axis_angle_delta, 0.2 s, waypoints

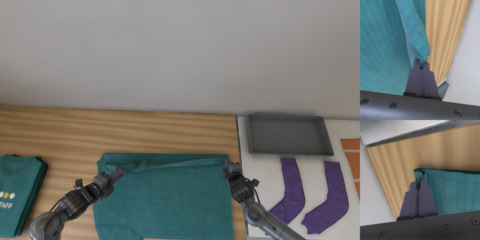R 325 -233 57, 61 0 -79, -79 0 -61, 6. L 251 271 129, 55 -40 -73, 71 -24 66, 3. Base. Head 2 69. Camera 216 2 898, 36 1 -93, 3 -100 0

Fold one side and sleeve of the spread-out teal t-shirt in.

right position: -0.7 0.1 -0.5; rotation: 0.03 -1.00 0.00 3.0; gripper: 0.7
left position: -1.9 0.1 -1.8; rotation: 0.38 -0.44 -0.81 5.5; gripper: 0.0
base: 0.0 0.0 0.0
